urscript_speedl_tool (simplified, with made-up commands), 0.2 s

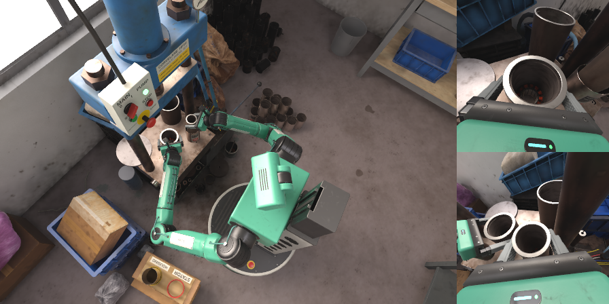R -113 1421 772, -79 57 23, 28 0 96, 63. L -229 1501 692, -21 53 82, 97 0 25, 110. Base. Camera 2068, 7 92 38, 100 -7 0

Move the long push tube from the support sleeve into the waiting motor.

right: speedl(in_tool([-0.030, -0.001, 0.018, 0.00, 0.00, 0.00]), a=5)
right: rq_move(133)
left: speedl(in_tool([0.000, 0.000, 0.039, 0.00, 0.00, 0.00]), a=5)
left: rq_move(0)
set_base([0.000, 0.000, 0.00])
